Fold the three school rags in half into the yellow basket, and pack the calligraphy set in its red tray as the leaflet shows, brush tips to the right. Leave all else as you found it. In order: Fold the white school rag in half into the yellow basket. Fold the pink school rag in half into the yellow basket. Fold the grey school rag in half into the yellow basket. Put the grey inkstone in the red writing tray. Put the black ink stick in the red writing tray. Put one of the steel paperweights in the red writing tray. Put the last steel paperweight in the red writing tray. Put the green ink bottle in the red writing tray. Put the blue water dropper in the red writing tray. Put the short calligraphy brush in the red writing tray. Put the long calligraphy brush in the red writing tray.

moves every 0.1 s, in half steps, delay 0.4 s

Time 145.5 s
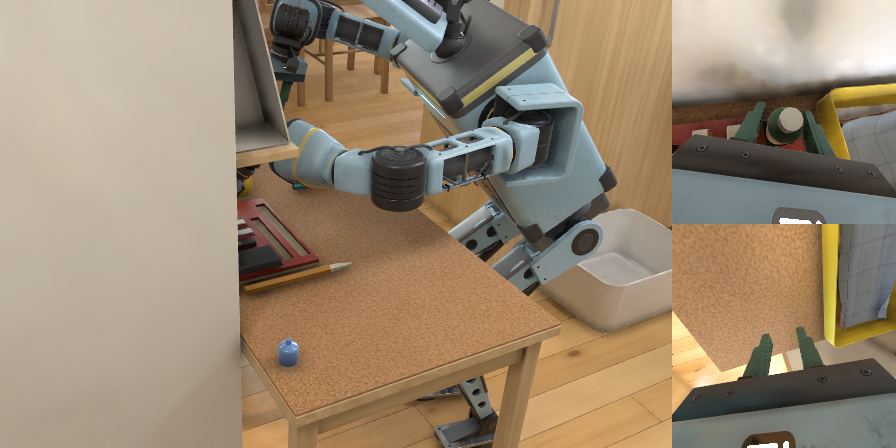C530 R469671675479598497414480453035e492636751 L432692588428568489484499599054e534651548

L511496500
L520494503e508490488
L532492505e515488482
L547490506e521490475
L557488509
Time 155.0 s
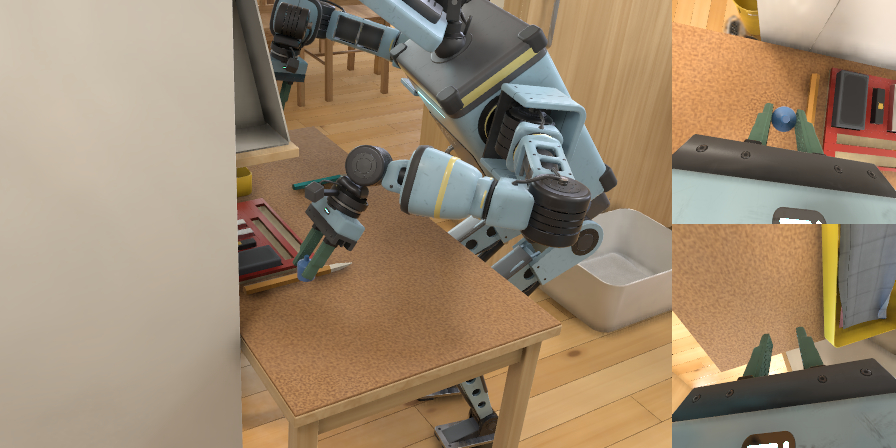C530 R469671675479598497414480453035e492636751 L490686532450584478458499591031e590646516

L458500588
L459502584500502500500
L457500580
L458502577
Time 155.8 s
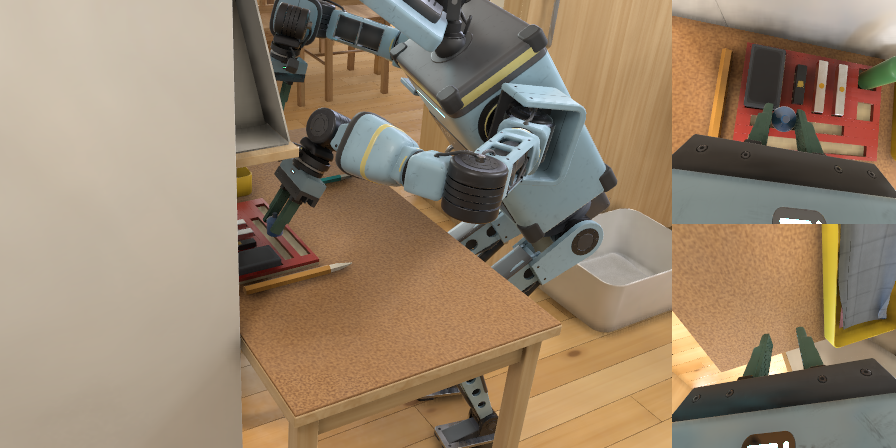C530 R469671675479598497414480453035e492635751 L474686567451584478459500591031e557642528

L450508561500502500500e446500554
L453508556
L460510543
L468508529
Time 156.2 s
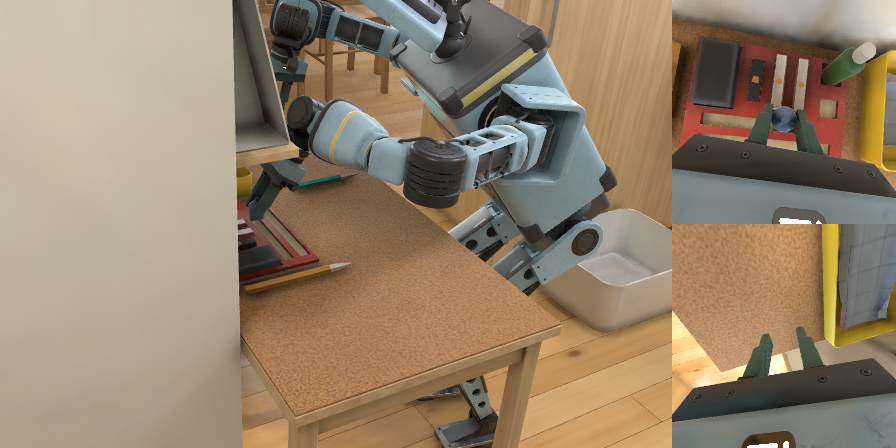C530 R469671675479598497414480453035e492635751 L463687583450584479460499592031e542641539

L478510517
L484514508
L488518502
L490518502
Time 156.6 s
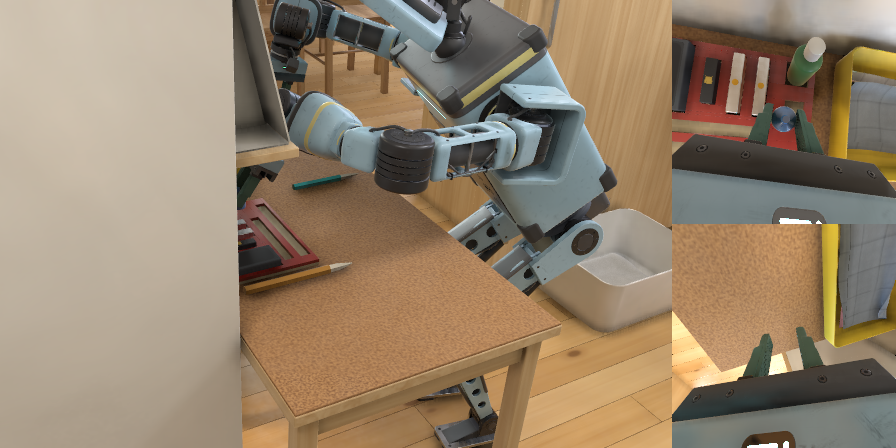C530 R468671675479598497414480453035e492635751 L454689594450584479461500592031e534642549

L494512500
hold
hold
hold
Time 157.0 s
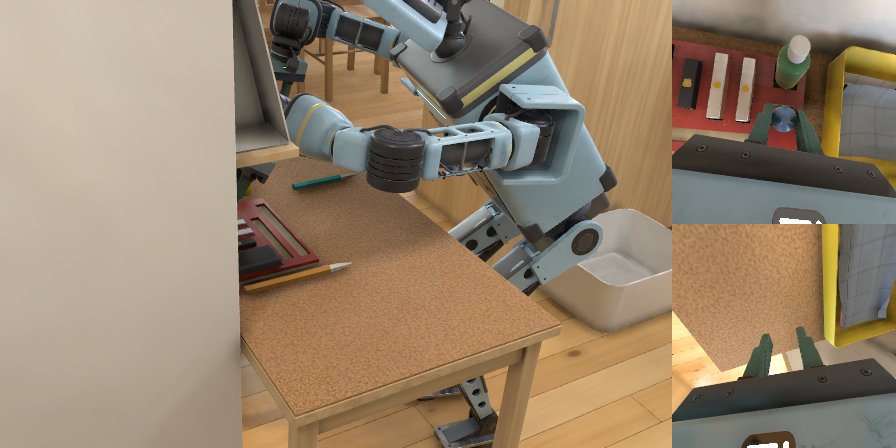C530 R469671675479598497414480453035e492635751 L450692596450584479461499592031e532644552

L499500498
hold
L497500499
L497502499
hold
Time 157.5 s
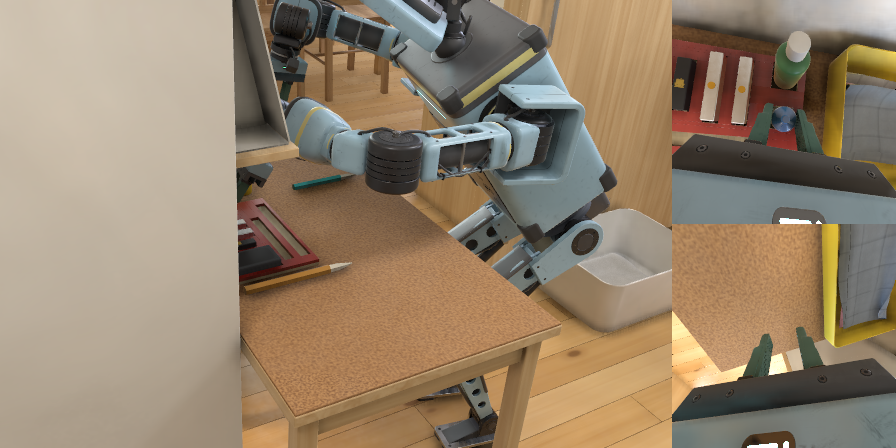C530 R469671675479598497414480453035e492635751 L450693596450584479461499592031e532644552

L500502500
L500502500
L500504500
L500506500
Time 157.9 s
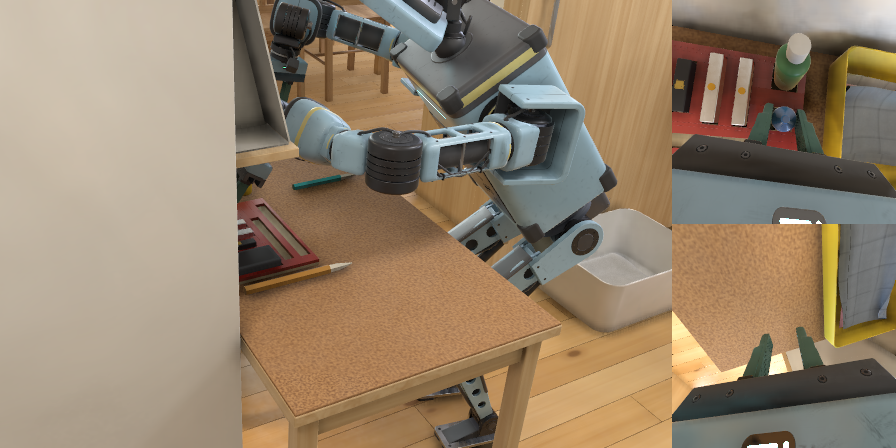C530 R469671675479598497414480453035e492635751 L449694595450584479461499592031e532645552

L500506500
L500506500
L500506500
L500504500
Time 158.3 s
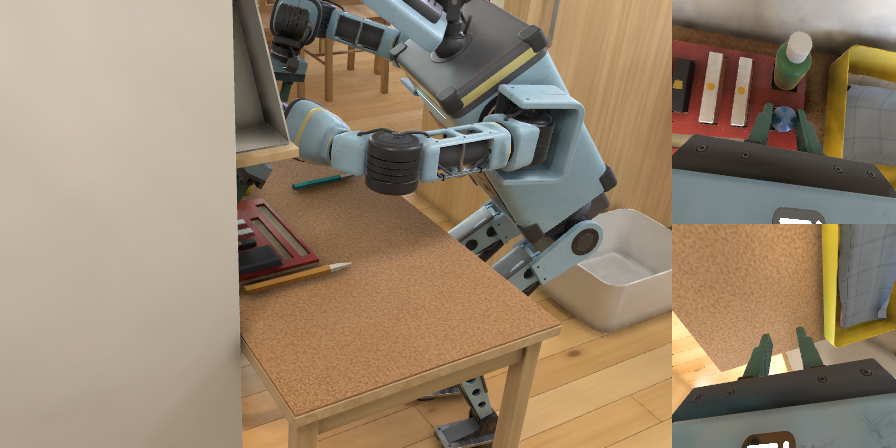C530 R469671675479598497414480453035e492635751 L449694595450584479461499592031e532645552

hold
hold
hold
hold
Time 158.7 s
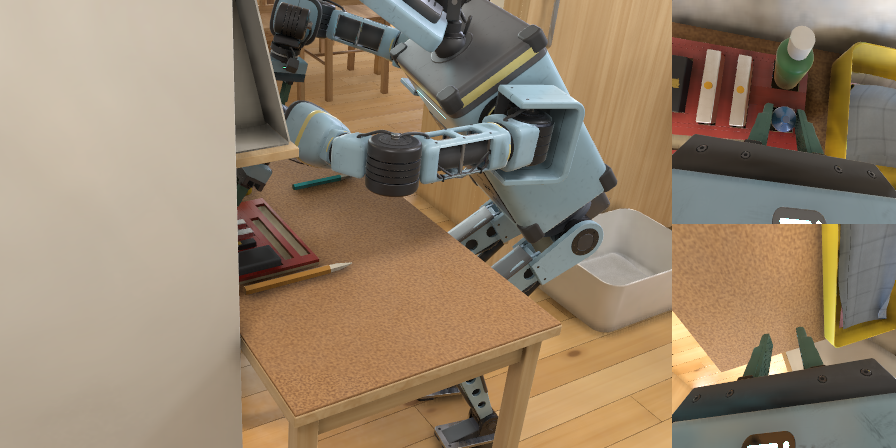C530 R469671675479598497414480453035e492635751 L449696595450584479461499592031e532646552

L500500500500500500515
hold
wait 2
L500498500
hold
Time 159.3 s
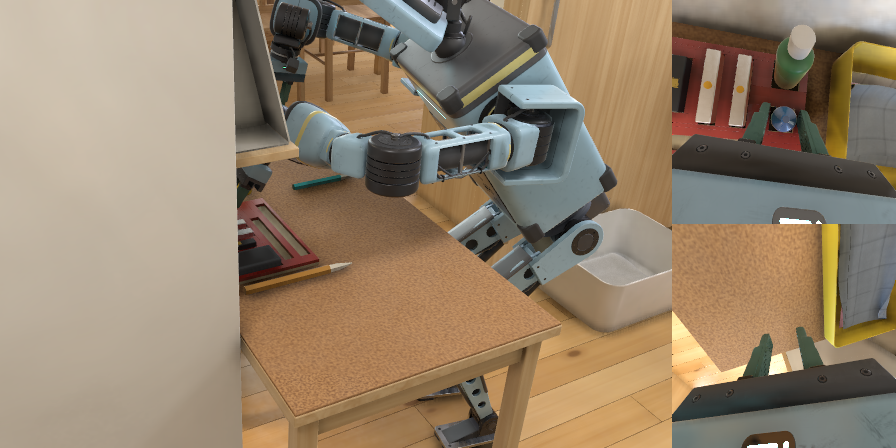C530 R469671675479598497414480453035e492635751 L449696595450584479461499592046e532646552

L503496501
L507494502
L515488505
L523480511
L531472514
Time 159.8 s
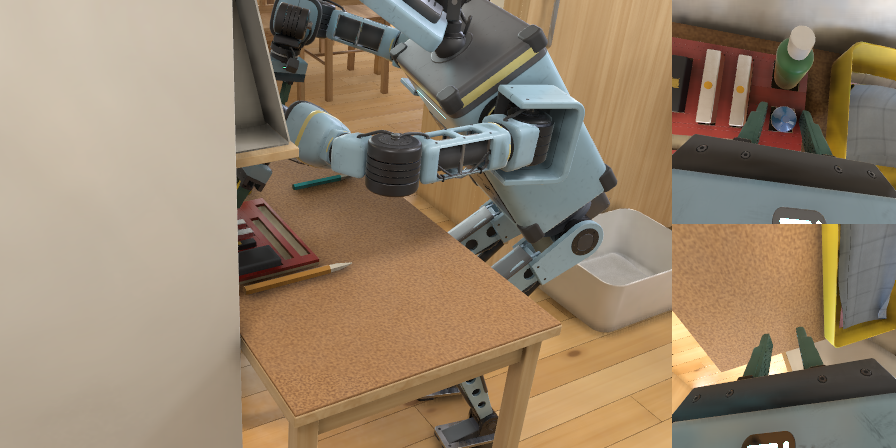C530 R469671675479598497414480453035e492635751 L450695595450584479461499592046e532646552

L538466516
L532472512
L515486505
L503498501
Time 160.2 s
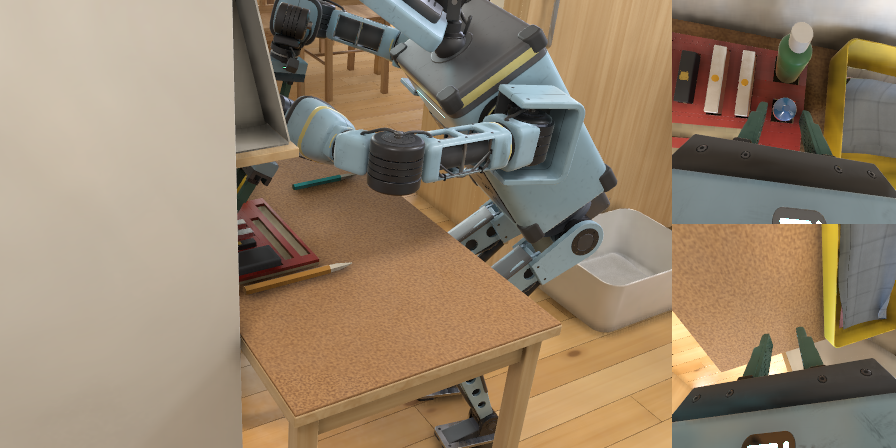C530 R469671675479598497414480453035e492635751 L454691597450584479461499592046e533643550

hold
hold
R504500516500500500513 L523490515503500490500e501484502
R506500534500500500525 L545482528508498482500
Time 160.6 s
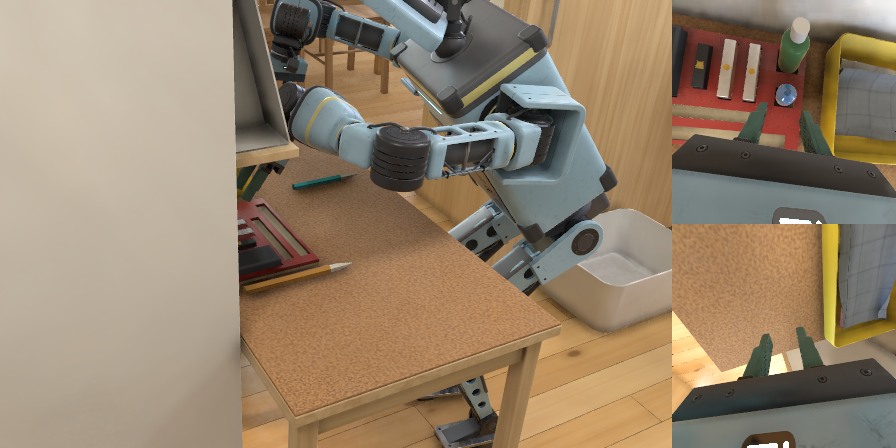C530 R469671675479598497414480453035e492635751 L459687599450584479461499592046e534641549

R508500540 L551478534509496479500
R507500536500500500520 L549482535511496479497
R506500532 L549486533511498479500
R507500530500500500512 L549490535509498479500
R506500528 L548494538509496479500
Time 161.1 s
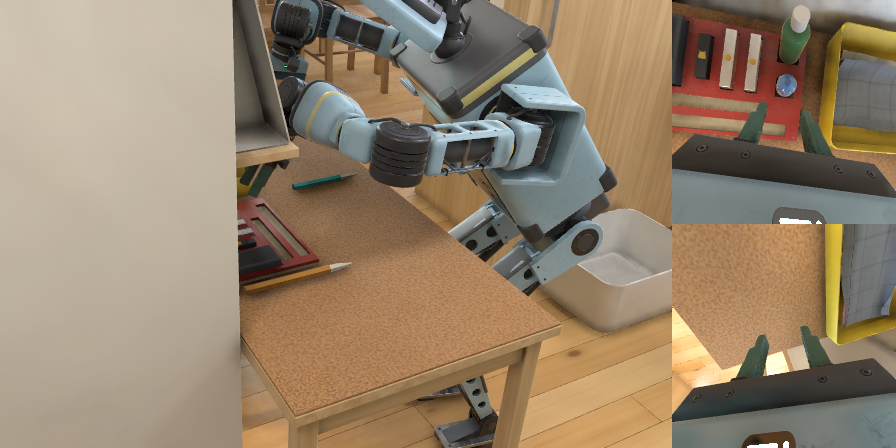C530 R469671680479598496414480453059e494636757 L465685603457589482460499592046e534638550

R505500526500500500513 L546498538511496477500
R503500520 L545502541510496475500
R502500516500500500512 L546504549512498474500
R502500512 L546510555512496476500
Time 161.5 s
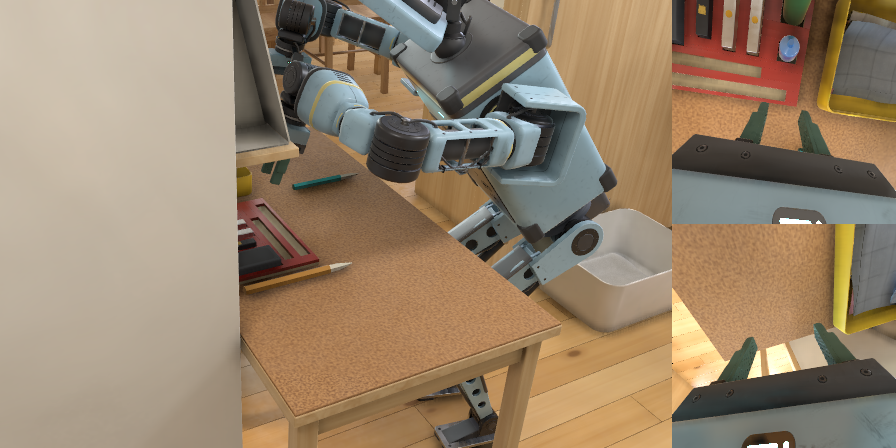C530 R471671687479598496414479453085e497637763 L476682611472595489457498591043e532638552

R503500507 L545514558514496474497
L541514557514496474500
L538514556512496474500e484514527
L535514549512496474500
